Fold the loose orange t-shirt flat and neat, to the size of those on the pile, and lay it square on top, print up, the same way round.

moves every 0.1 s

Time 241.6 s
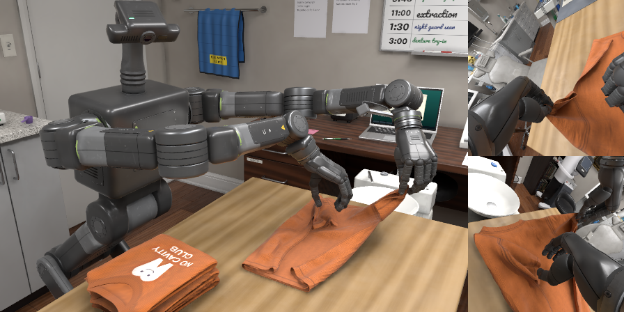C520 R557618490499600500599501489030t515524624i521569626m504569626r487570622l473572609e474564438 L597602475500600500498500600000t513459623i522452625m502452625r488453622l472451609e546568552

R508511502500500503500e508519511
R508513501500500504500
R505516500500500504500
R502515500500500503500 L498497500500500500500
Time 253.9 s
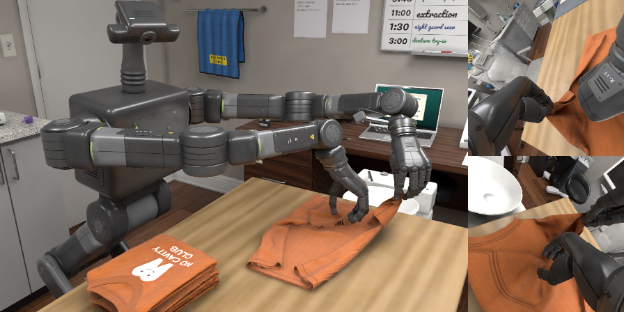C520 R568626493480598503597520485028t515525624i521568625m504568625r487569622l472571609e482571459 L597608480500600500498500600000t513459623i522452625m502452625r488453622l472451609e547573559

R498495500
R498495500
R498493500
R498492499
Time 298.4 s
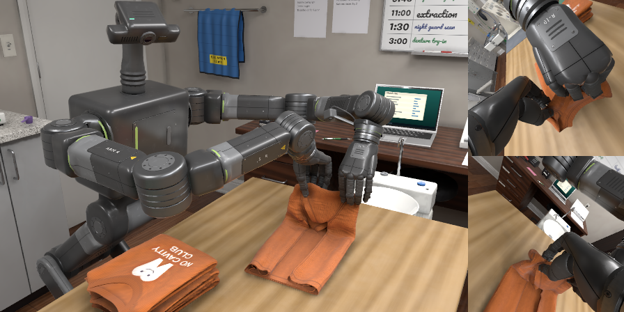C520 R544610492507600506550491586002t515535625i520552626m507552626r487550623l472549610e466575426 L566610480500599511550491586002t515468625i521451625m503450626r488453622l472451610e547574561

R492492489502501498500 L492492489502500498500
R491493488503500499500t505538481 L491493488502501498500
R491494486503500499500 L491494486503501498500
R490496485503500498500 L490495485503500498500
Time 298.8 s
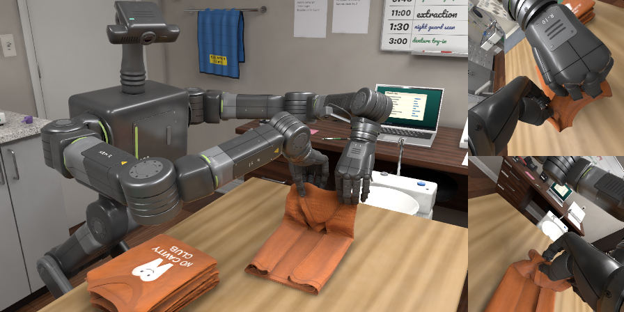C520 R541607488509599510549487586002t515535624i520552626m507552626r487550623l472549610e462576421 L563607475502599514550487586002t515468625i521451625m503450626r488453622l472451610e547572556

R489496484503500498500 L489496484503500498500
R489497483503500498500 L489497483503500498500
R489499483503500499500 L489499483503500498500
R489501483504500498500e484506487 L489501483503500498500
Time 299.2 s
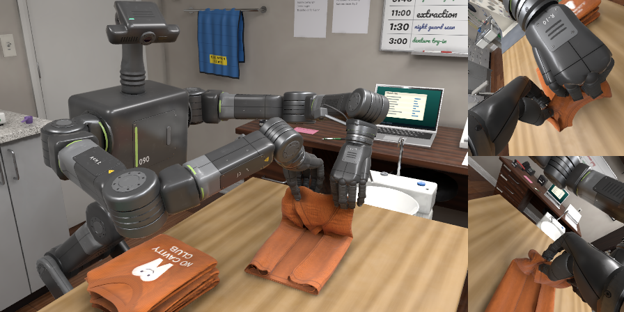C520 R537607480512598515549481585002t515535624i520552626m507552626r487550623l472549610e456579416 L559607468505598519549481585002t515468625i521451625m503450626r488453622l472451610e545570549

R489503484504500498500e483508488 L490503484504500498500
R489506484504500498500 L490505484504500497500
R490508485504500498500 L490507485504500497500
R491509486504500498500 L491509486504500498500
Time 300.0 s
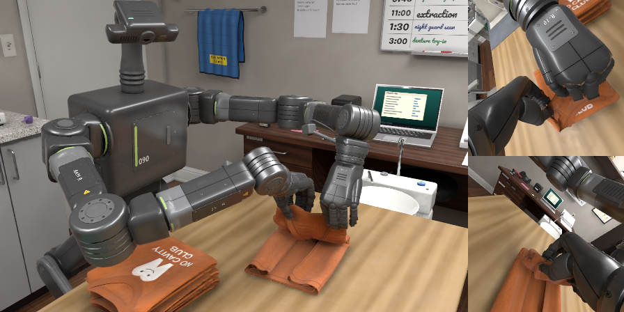C520 R531613470518596524548471583002t514535624i520553626m504552626r487550623l472549610e443588408 L553613457510595528548470583002t515468625i521451625m503451626r488453622l472451610e540570535

R495508493502500499500t506538481i499478490 L495509493502500498500
R495508494502501499500 L495508494502500499500
R496507495502501499500 L496507495502500499500
R497504497501500499500t506539481m502487493
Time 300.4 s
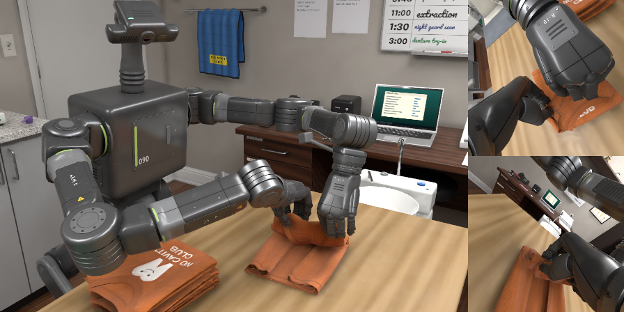C520 R529617467519594527548467582002t514535624i520552626m503552626r487549622l472549610e440592407 L551617454512594531547467581002t515468625i521451625m503451626r488453622l472451610e538571531

hold
hold
Ri498477489
hold
Rm504487493
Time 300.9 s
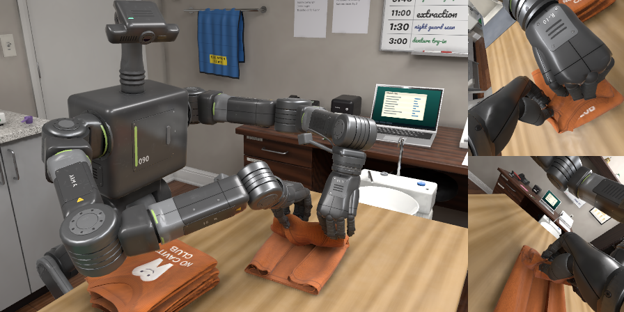C520 R529617467520594527547467582002t514535625i522553626m501551626r487549622l472549610e439592407 L551617454512594531547467581002t515468625i521451625m503451626r488453622l472451610e538571531

hold
R500499502
L500499502
hold
hold
L499499501
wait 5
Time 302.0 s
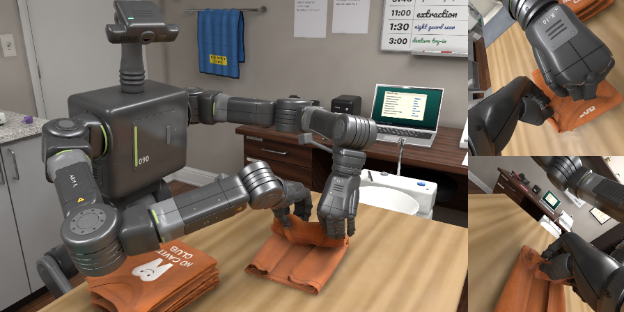C520 R529617467520594527547467582002t514535625i522553626m501551626r487549622l472549610e440592407 L551617455512594531547467582002t515468625i521451625m503451626r488453622l472451610e538571531

hold
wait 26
Re500493498
Re500483495
R499498501e500476494 Le499497499
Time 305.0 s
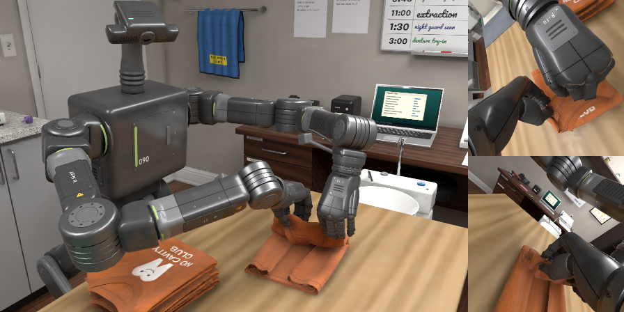C520 R529617467519594527547467582002t514535625i522553626m501551626r487549622l472549610e439589406 L551617454512594531547467581002t515468625i521451625m503451626r488453622l472451610e538572531

Re500473495
Re499473496
Re501474498
Re502477499
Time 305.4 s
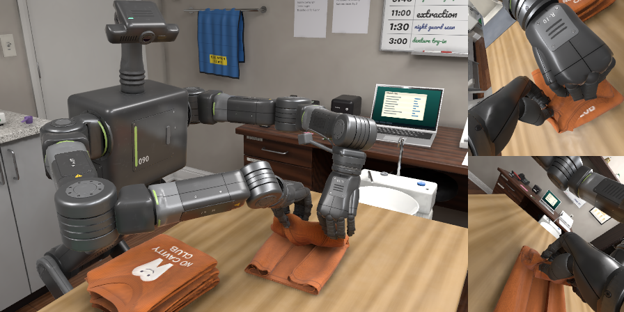C520 R529617467520594527547467582002t514535625i522553626m501551626r487549622l472549610e439578405 L551617455512594531547467582002t515468625i521451625m503451626r488453622l472451610e538571531

hold
hold
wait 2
R499499501 L499499501
R499501500 L499501500
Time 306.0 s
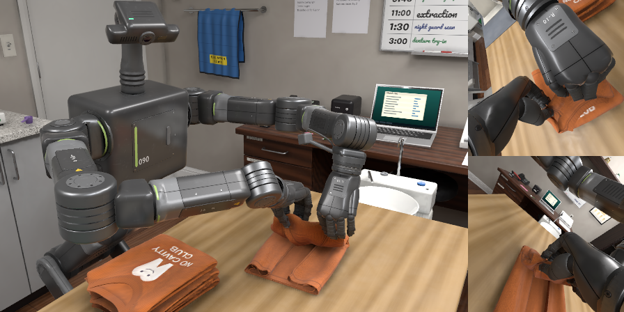C520 R529617467520594527547467582002t514535625i522553626m501551626r487549622l472549610e439575404 L551617454512594531547467582002t515468625i521451625m503451626r488453622l472451610e538571531

R498503498 L498502499499500500500
R497504497 L497504497
R497505497499500501500e498499499 L496504497
R496506496 L496505496499500500500
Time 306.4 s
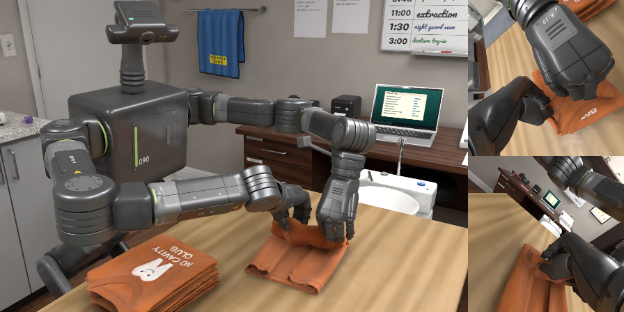C520 R528618466519595526547468582002t514535625i522553626m501551626r487549622l472549610e439576404 L550619453512594531547467582002t515468625i521451625m503451626r488453622l472451610e538572531

R496506496 L496506496
R496506496499500501500 L496507496498500501500
R497506496498500501500 L496507496
R497507496498500501500 L497506497498500501500
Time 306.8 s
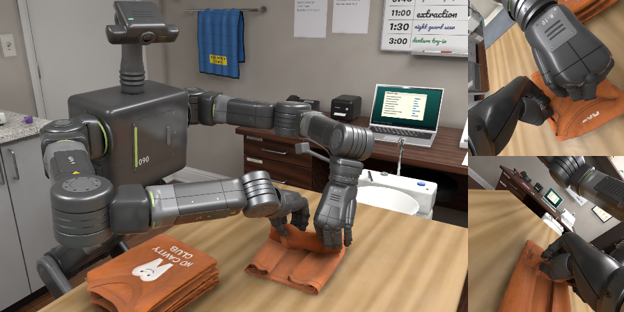C520 R527621464518595525548470582002t514535625i522552626m501551626r487549622l472549610e438576403 L549622451511595529548469582002t515468625i521451625m503451626r488453622l472451610e537574530

R497506497498500501500 L498505497498500501500
R497505497498500501500 L498505498498500501500
R498504498 L498504499
L499502500
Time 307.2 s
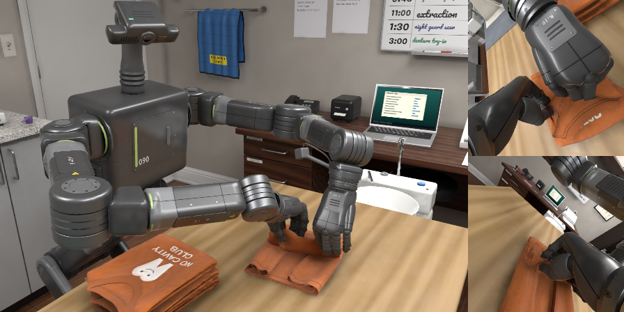C520 R526624462517596523548472583002t514535625i522552626m501551626r487549622l472549610e437577403 L548624450510596527548472583002t515468625i521451625m503451626r488453622l472451610e537576530

R499500501499500500500
hold
hold
hold
hold
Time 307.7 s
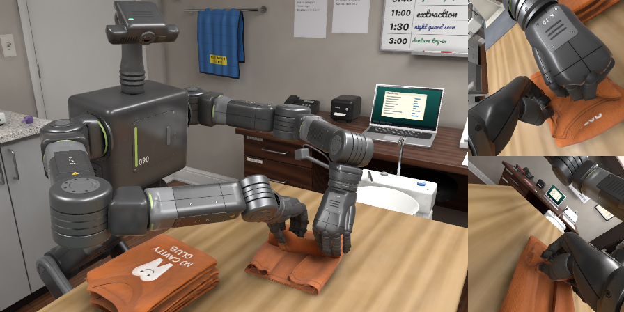C520 R526624462517596522548472583002t514535625i522552626m501551626r487549622l472549610e437577403 L548624449510596527548472583002t515468625i521451625m503451626r488453622l472451610e537576529

hold
hold
hold
hold
hold
hold
hold
hold
L499499501
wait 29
R499500500t505537482i497479490m504488494r500499499l500501500 L499499500t505461482i497520490m502511494r500499500
R498500499t503521492i498492496m503498498r499507500l499507501 L499499499499500501500t503476490i499507496m501500497r499492501l499493501
R498499498t501498499i499510500m501514500r500516500l499518501 L498499498t501498498i500488500m501490498r500485501l499480501
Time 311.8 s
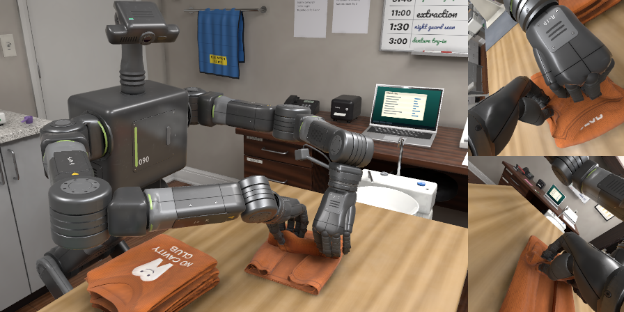C520 R526624462517596522548472583003t515535625i521554626m505554627r486553622l471552610e437577403 L548624449509596526548473583003t515467624i522448626m503448626r487448622l471447610e537576529

R498499497t500487500i499517500m499517499r500517500l500525500 L498499498t500510500i499481501m501481500r500482500l500477500
R498498497t501484500i500517500m499516499r501512499l501518499 L497498498t500514500i499480499m502485499l501486499
R497498498t500486500i500514499m500510499r501509499l501508499 L497497498t500515500i499485499m501485500r500492499l502494499
R497497498t500495500i500505499m500504500l501502499 L497497498t500505500i500495499m501494500r500493499l501497499
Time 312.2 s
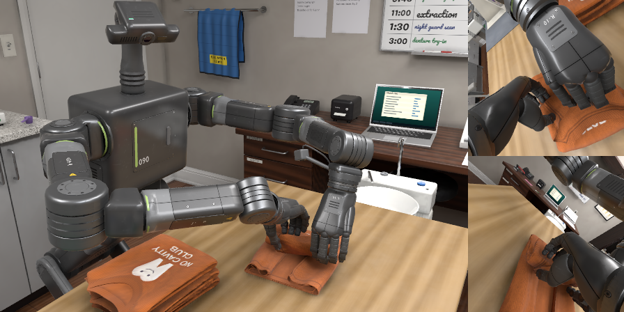C520 R525624460517596522548472583036t515521624i521572626m504571625r487569621l472573610e436577403 L547624448509596526548473583036t515479624i521427625m504429625r487432622l472429610e536576528

R498496498t500501500 L497497498
R498495498499500501500t500502500i500498500 L498496498499500500500t500498500i500502500m500501500
R498495498498500501500 L498495498498499501500t500498500
R498494498498500501500 L498493499
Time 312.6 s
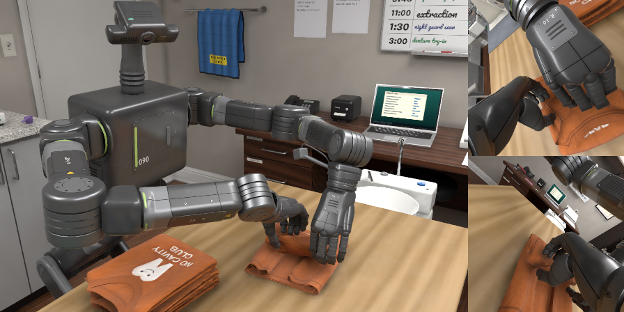C520 R524623459516597521548474584034t515522624i521571625m504572626r488571621l473574609e435576402 L546623446508597525548475584035t515478624i521428625m504428625r487428621l472426609e536575527

R498492499498500501500 L498492499498500501500
R498489499497500502500e502487501 L498489499497500502500
R498487499496500503500e503483502 L498487499496500503500
R499485500495500503500 L499485500494500503500
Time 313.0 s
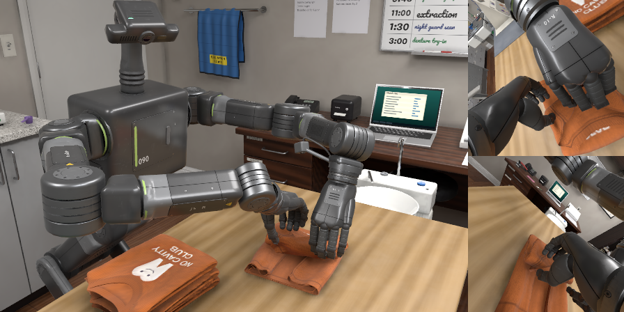C520 R524619458513598517549479585034t515522624i521571625m504572626r488571621l473574609e435571403 L545618445505598520549480585034t515478624i521429625m504428625r487428621l472426609e536574528

R500483501494500503500 L499483501494500503500
R500482502493500504500 L500482503494500503500
R501481504493500504500 L501480504493500504500
R502481506493500504500 L502482506493500504500
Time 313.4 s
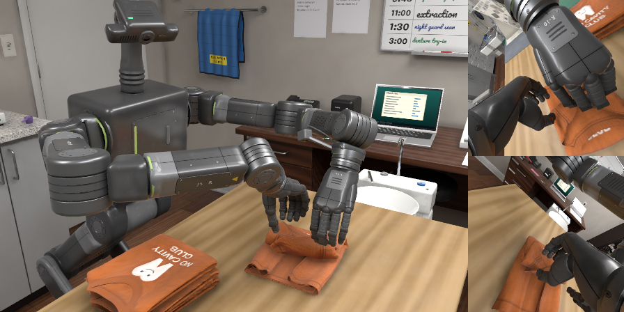C520 R524612458508599508550489586034t515522624i521571625m504572626r488571621l473574609e438564404 L546611445500599511549490586034t515478624i521429625m504428625r487428621l472426609e538574532

R503483507493500503500 L503484508493500504500
R503487508493500503500 L503487508494500504500e506500514
R503491507494500503500 L503490508494500503500e506500513
R502494505496500503500 L502494505496500502500
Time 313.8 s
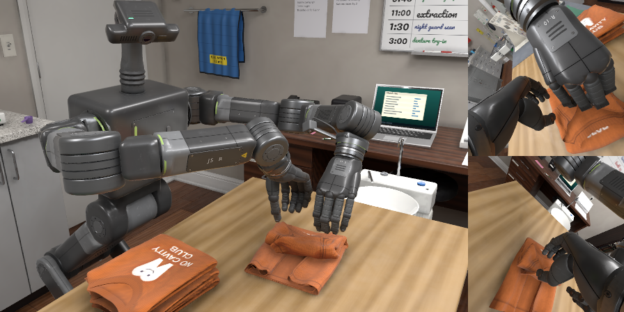C520 R525607460503600499550499587034t515522624i521571625m504572626r488571621l473574609e442557408 L547607448496600503550500587034t515478624i521429625m504428625r487428621l472426609e541574537

hold
hold
hold
hold
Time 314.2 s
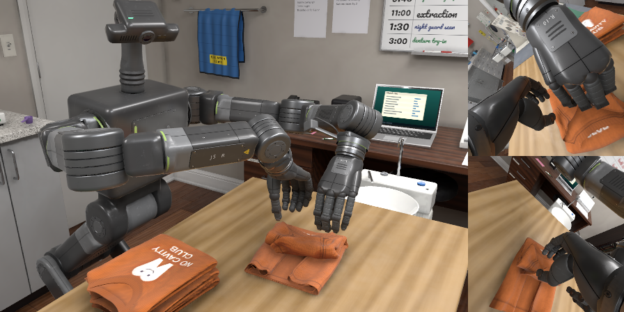C520 R525607460502600498550500587034t515522624i521571625m504572626r488571621l473574609e444556409 L547607448495600502550501587034t515478624i521429625m504428625r487428621l472426609e541574538

hold
R498499503501503499500t500503500i500497500m500497500r500498500l500497500 L501499502501498500500t500498500i500502500m500502500r500502500l500503500
R496499504501506499500t500505500i500495500m500495500r500496500l500495500 L504499501502496500500t500496500i500504500m500504500r500504500l500505500
R495499505501508499500i500495500m500494500r500496500l500495500e491492497 L506499501502494499500r500504500l500505500
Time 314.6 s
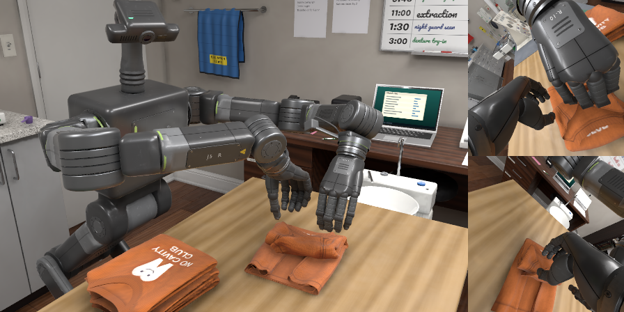C520 R525607461503600499555499584027t515526624i521568625m504568626r488569621l472570609e442556408 L548607448495600504546499589029t515475624i521431625m504431625r487431621l472430609e541574538

R495499506501509498500i500499500m500499500r500496500 L507499501502493499500t500496500i500504500m500504500r500504500
R494500507501510498500t501513497i500493499m500496499 L508499502502491499500i500501500m499500500
R494500507502510498500t500502500i500498500m500499500 L508499502503491499500t501486496i500506498m500503499
R494500507502511498500t501510498i500494499m500495499 L508500502503490499500t500499500i501500500m499500500
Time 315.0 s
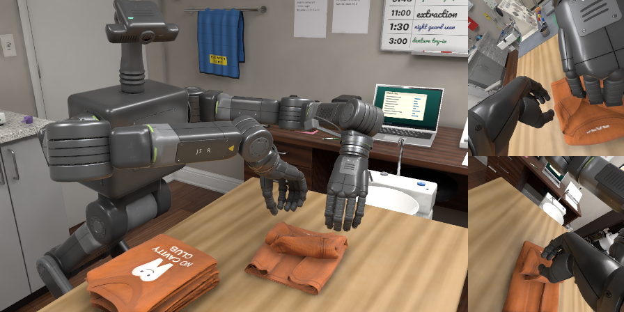C520 R523607464506600500566496575016t516533623i521563625m504565625r488566621l472568609e439552407 L552607448496600507536495593017t516467623i521436624m504434624r487434621l472432609e542573539

R494501507502512498500t499495501i500503500m500501500 L508500501504490499500t501490497i500505499m500503499
R495501507502513498500m500501500 L508500502504489500500t499506502i500498501m500500501
R496501507502514498500e495482504 L507499502504489499500t500498500i499500500
R497501507502514498500e497478507 L506500503503489499500t500491497i500504499m500503499
